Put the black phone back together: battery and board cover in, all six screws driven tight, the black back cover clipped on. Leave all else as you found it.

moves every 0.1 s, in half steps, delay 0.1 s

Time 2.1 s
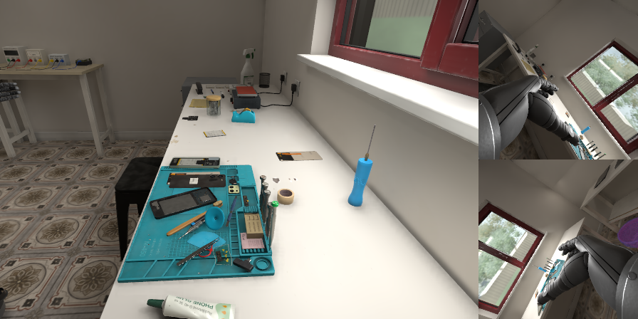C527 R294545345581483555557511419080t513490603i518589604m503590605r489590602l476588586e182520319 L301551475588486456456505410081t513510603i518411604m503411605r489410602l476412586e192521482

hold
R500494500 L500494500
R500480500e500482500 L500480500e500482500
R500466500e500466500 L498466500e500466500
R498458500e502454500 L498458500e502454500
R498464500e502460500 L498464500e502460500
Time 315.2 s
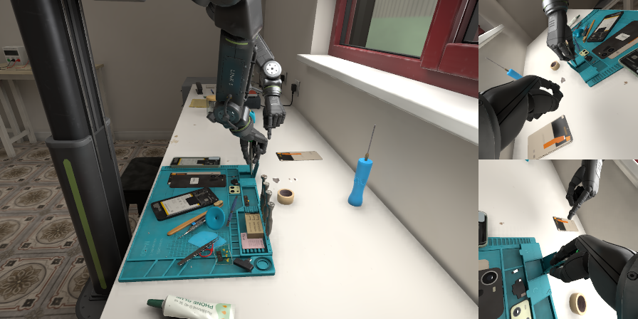C527 R509588428501600494572504570003t512532604i520547606m505548605r492534552l482534547e494478377 L526581469494600500481499598000t528435579i524411604m505467554r492468549l482469546e483486523

hold
hold
R500498500502480502500
R500496498503462505500
R501496496505444505500
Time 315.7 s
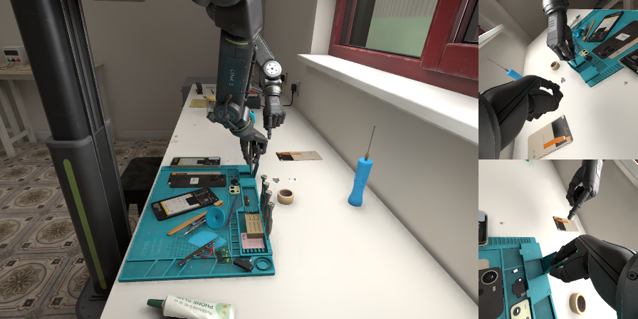C527 R509588428500600495568504573003t512532604i520547606m505548605r492534552l482534547e494478376 L526581469494600500481499598000t528435579i524411604m505467554r492468549l482469546e483486523

R499494496507436507500
R501496496507432507500
R501496494505432509500
R503496494497434508500
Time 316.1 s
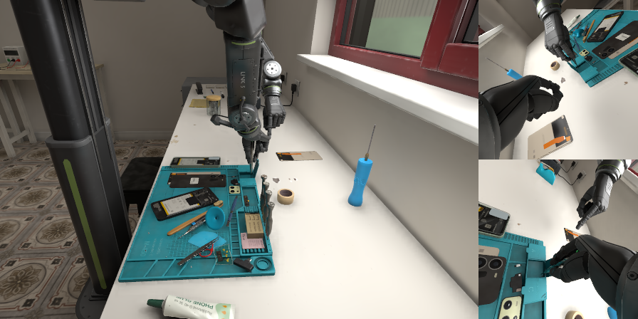C527 R509588428498600498539502592003t512532604i520547606m505548605r492534552l482534547e490481369 L526581469494600500481499598000t528435579i524411604m505467554r492468549l482469546e483486523

R505496497489436508500
R505496507481438507500e514506541
R503498517476438508500
R501498522474438508500
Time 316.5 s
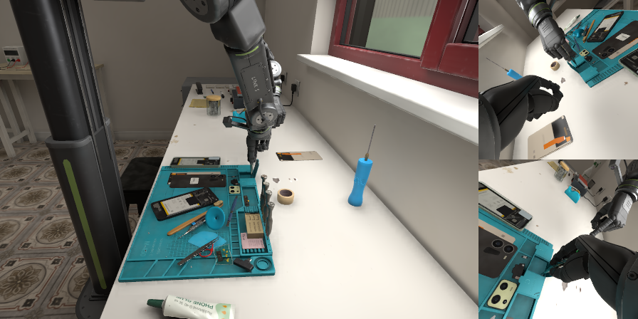C527 R510587428495599491504509599003t512532604i520547606m505548605r492534552l482534547e490483372 L526581469495600500481499598000t528435579i524411604m505467554r492468549l482469546e483486523

R499498522473438506500
R497498518473442506500
R496500514475448504500e509510568
R496498510483464503500
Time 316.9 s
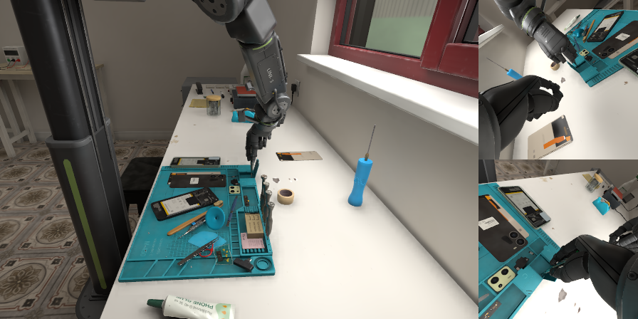C527 R511588430497597475470523593003t512532604i520547606m505548605r492534552l482534547e493483383 L526581469494600500481499598000t528435579i524411604m505467554r492468549l482469546e483486523

hold
hold
hold
hold
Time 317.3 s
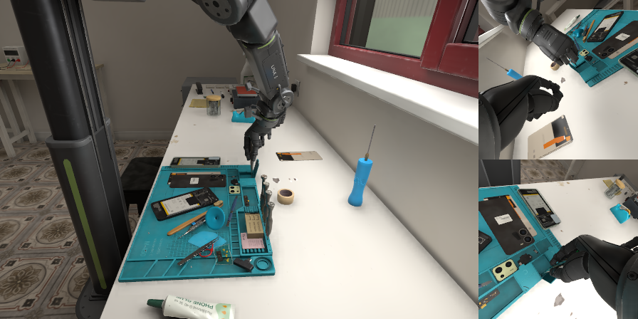C527 R511587431499595469459528587003t512532604i520547606m505548605r492534552l482534547e493484386 L526581469495600500481499598000t528435579i524411604m505467554r492468549l482469546e483486523

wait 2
R500500500
R502500498
R503500496
R503500496
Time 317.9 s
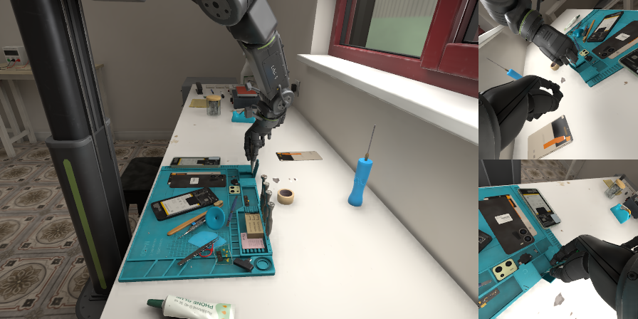C527 R511588431499595469459528587003t512532604i520547606m505548605r492534552l482534547e493485386 L526581469494600500481499598000t528435579i524411604m505467554r492468549l482469546e483486523

hold
R498500498
R498502500
hold
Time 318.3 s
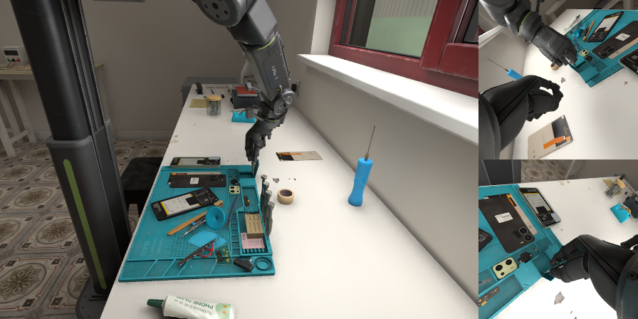C527 R511588430499595469459528587003t512532604i520547606m505548605r492534552l482534547e493485386 L526581469494600500481499598000t528435579i524411604m505467554r492468549l482469546e483486523

hold
R498500500
hold
R496500499
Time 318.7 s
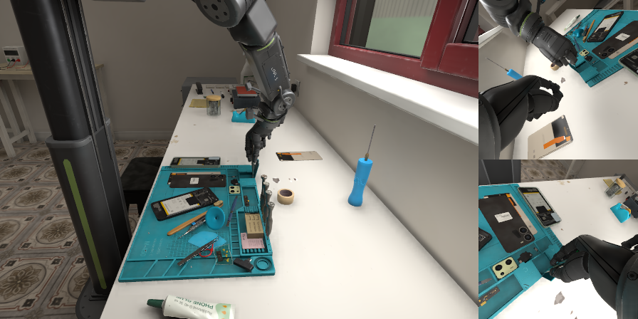C527 R511588431499595469459528587003t512532604i520547606m505548605r492534552l482534547e493485387 L526581469494600500481499598000t528435579i524411604m505467554r492468549l482469546e483486523

R496500501
hold
hold
hold
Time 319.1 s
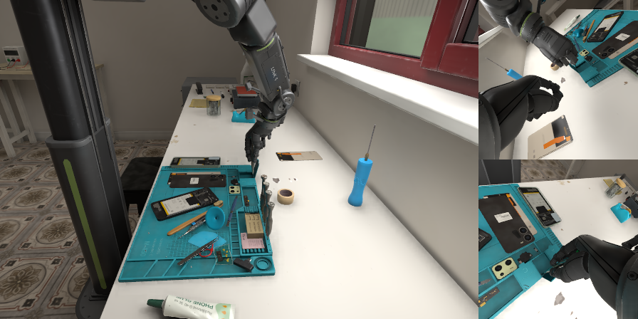C527 R511588431499595469459528587003t512532604i520547606m505548605r492534552l482534547e493485387 L526581469494600500481499598000t528435579i524411604m505467554r492468549l482469546e483486523

R498496502
R498494502
R497492504
R495490505
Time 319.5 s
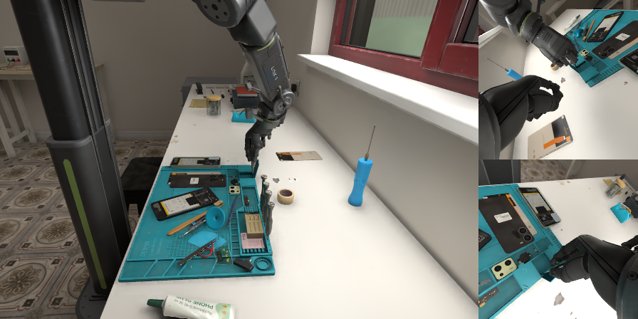C527 R511588431499595469459528587003t512532604i520547606m505548605r492534552l482534547e493485387 L526581469494600500481499598000t528435579i524411604m505467554r492468549l482469546e483486523

hold
hold
hold
hold
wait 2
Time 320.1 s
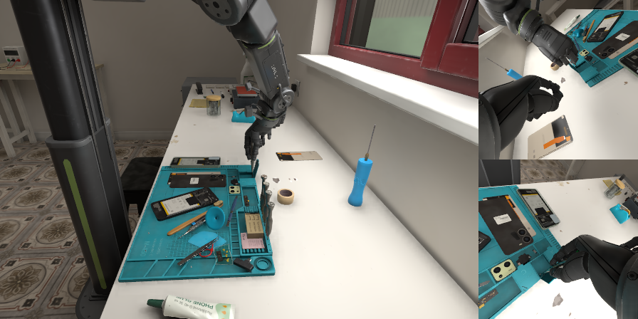C527 R511587432499595469459528587003t512532604i520547606m505548605r492534552l482534547e493484387 L526581469494600500481499598000t528435579i524411604m505467554r492468549l482469546e483486523

hold
R494496501510500502500
R489496502520500501500
R485496504528500502500
R483496503534500501500
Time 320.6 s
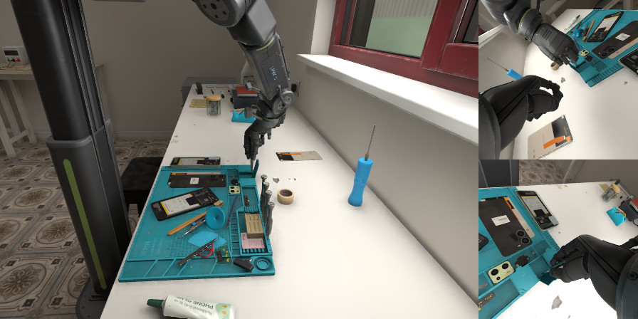C527 R510587432498597477459520589003t512532604i520547606m505548605r492534552l482534547e492486383 L526581469494600500481499598000t528435579i524411604m505467554r492468549l482469546e483486523

R485496504534500501500
R488498502530500501500
R489498502520500501500
R494498501
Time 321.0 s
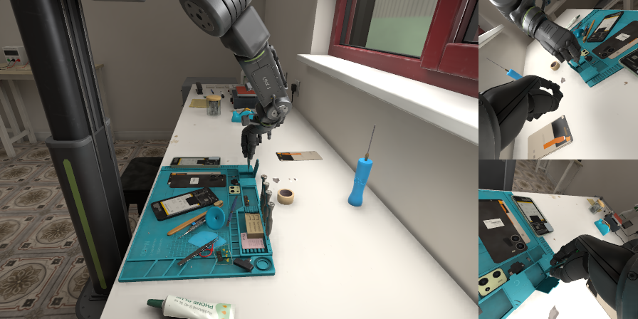C527 R508587434498600494458505591003t512532604i520547606m505548605r492534552l482534547e488490377 L526581469495600500481499598000t528435579i524411604m505467554r492468549l482469546e483486523

hold
hold
hold
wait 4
R496498501
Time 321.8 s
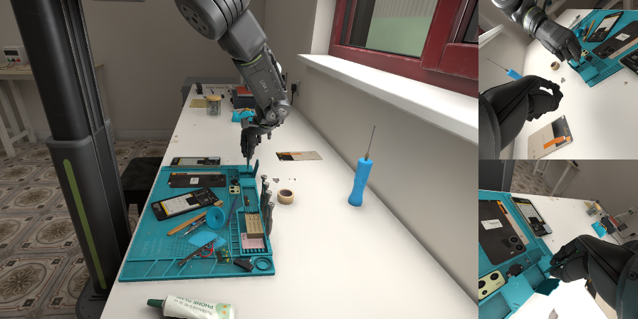C527 R508587434498600495459503591003t512532604i520547606m505548605r492534552l482534547e487490376 L526581469494600500481499598000t528435579i524411604m505467554r492468549l482469546e483486523

hold
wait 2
R498500502
R497500504
hold
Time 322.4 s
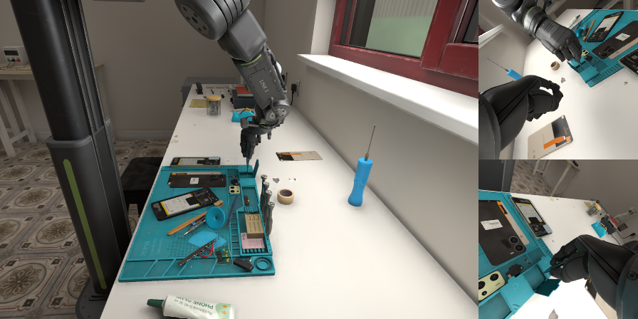C527 R508587434498600495459503591003t512532604i520547606m505548605r492534552l482534547e487490376 L526581469494600500481499598000t528435579i524411604m505467554r492468549l482469546e483486523

R497498504
R497496504
R497496504
R497496504
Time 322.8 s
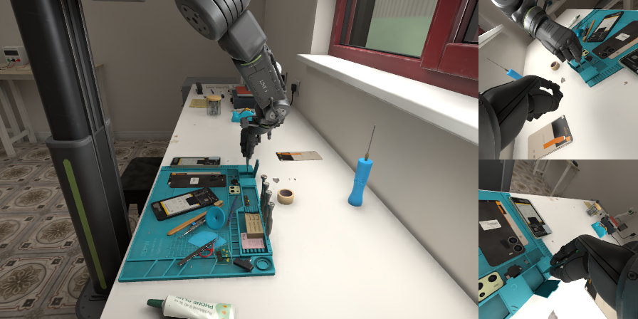C527 R508587435497600495459503591003t512532604i520547606m505548605r492534552l482534547e487490376 L526581469494600500481499598000t528435579i524411604m505467554r492468549l482469546e483486523

R497496504
hold
R498496502
hold
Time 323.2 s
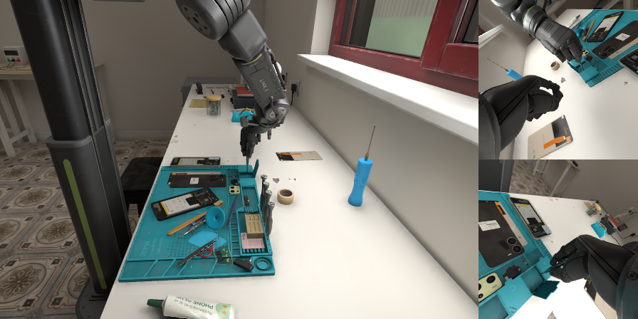C527 R508586435498600495459503591003t512532604i520547606m505548605r492534552l482534547e488490377 L526581469494600500481499598000t528435579i524411604m505467554r492468549l482469546e483486523

hold
hold
R498498498
R499498494
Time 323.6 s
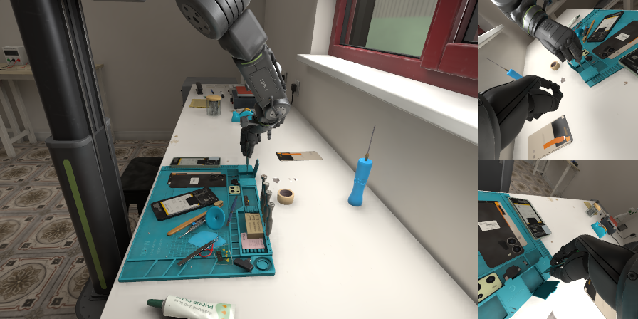C527 R508586435498600495459503591003t512532604i520547606m505548605r492534552l482534547e488490376 L526581469494600500481499598000t528435579i524411604m505467554r492468549l482469546e483486523

R499498492
hold
hold
hold
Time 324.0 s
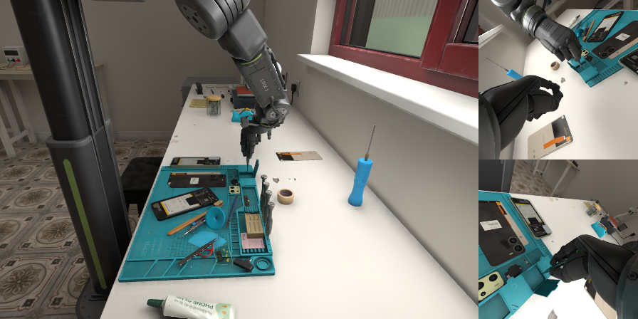C527 R508586434498600495459503591003t512532604i520547606m505548605r492534552l482534547e487490376 L526581469494600500481499598000t528435579i524411604m505467554r492468549l482469546e483486523

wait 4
R496500497
R495500495
R495502495
R494504497
R496506497
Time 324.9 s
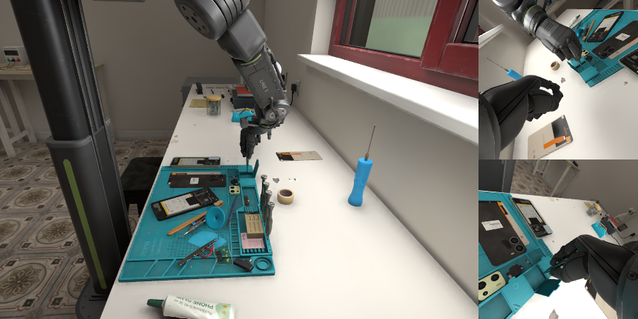C527 R507587433498600495459503591003t512532604i520547606m505548605r492534552l482534547e487490375 L526581469494600500481499598000t528435579i524411604m505467554r492468549l482469546e483486523

R498506500
R498504502
hold
R497500504
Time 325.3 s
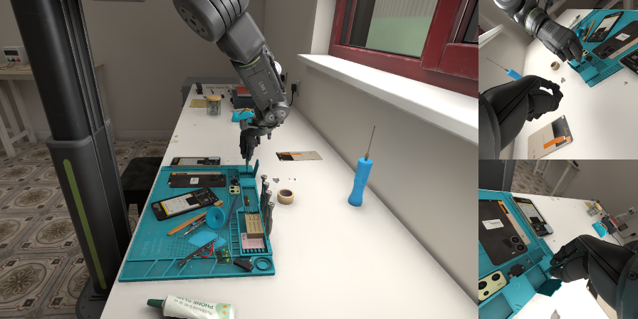C527 R507588433497600495458503591003t512532604i520547606m505548605r492534552l482534547e487491376 L526581469494600500481499598000t528435579i524411604m505467554r492468549l482469546e483486523

R499498504
hold
hold
R498496502
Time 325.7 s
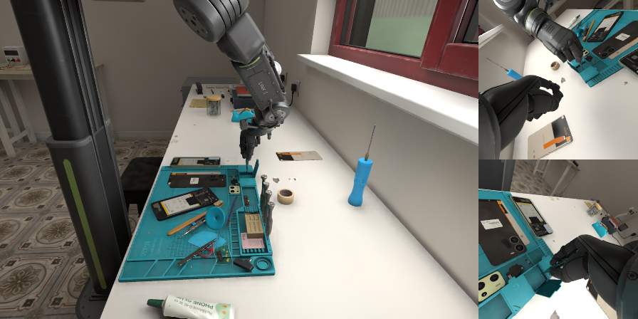C527 R507588434497600495459503591003t512532604i520547606m505548605r492534552l482534547e487491376 L526581469494600500481499598000t528435579i524411604m505467554r492468549l482469546e483486523

R498492500
R498486498e507488497
R497482493e507486493
Re507488495
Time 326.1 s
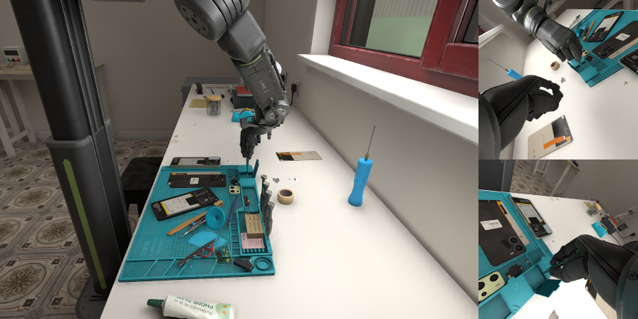C527 R507586434498600495459503591003t512532604i520547606m505548605r492534552l482534547e487489376 L526581469494600500481499598000t528435579i524411604m505467554r492468549l482469546e483486523

hold
hold
hold
R498498500
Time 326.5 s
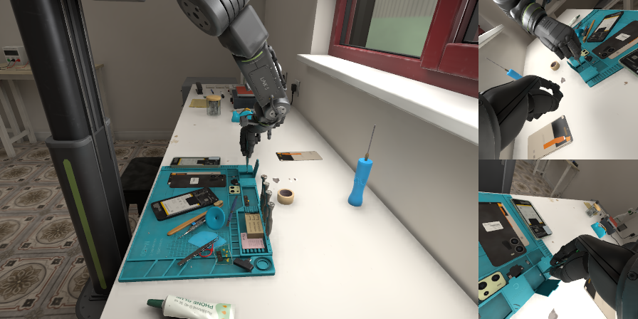C527 R507585433498600495459503591003t512532604i520547606m505548605r492534552l482534547e488488375 L526581469494600500481499598000t528435579i524411604m505467554r492468549l482469546e483486523

hold
hold
R491490494500490500500
R484482487502478502500
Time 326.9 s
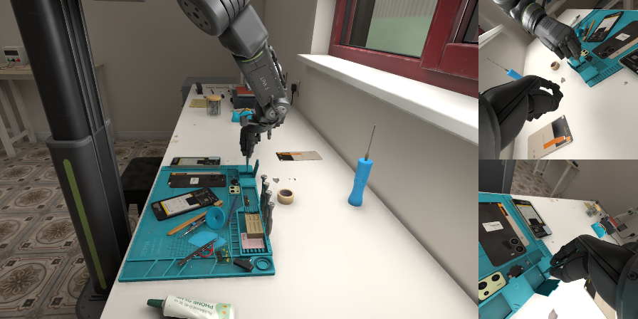C527 R507585433498600495458503591003t512532604i520547606m505548605r492534552l482534547e488488375 L526581469494600500481499598000t528435579i524411604m505467554r492468549l482469546e483486523

R471472477502462502500
R461468467502448502500
R446470459500434502500e510474485
R435478451500424502500e512474490 L496498499
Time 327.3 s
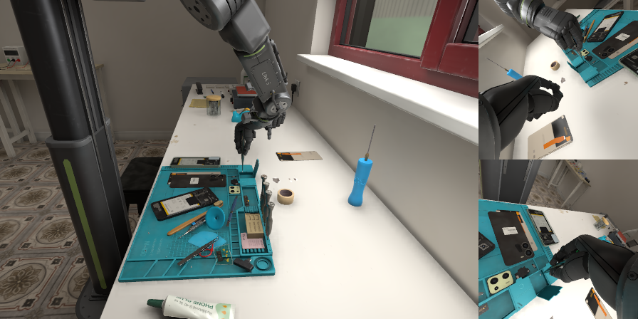C527 R502581429498600496436502577003t512532604i520547606m505548605r492534552l482534547e489485372 L526581469494600500481499598000t528435579i524411604m505467554r492468549l482469546e483486523

R428488446500420500500e509476491 L494498489
R424494441500418500500 L490498476
R422500441498418500500 L485500457
R422506441498418502500 L479500440
